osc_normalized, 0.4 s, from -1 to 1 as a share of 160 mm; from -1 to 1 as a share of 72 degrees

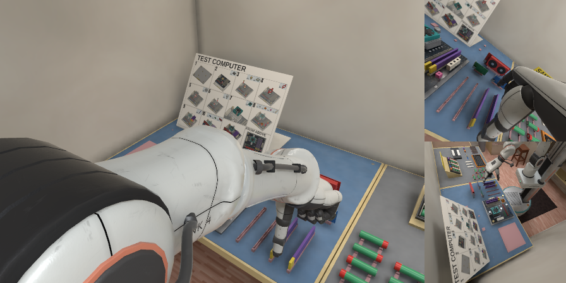R 586 196 78, 0 0 -100, 97 23 0, 99, tips 21 -16 175, 21 148 176, 9 62 106, -14 57 94, -30 55 84. Base. Camera 136 -100 667, 49 67 -56, 79 -61 -4

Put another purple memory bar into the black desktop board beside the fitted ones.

[-0.027, 0.085, -0.070, 0.000, 0.000, 0.000, -0.46, 0.000, 0.000, 0.000, 0.000, 0.000, 0.000, 0.000, 0.000, 0.000, 0.000, 0.000, 0.000, 0.000, 0.000, 0.000, 0.000, 0.000, 0.000]
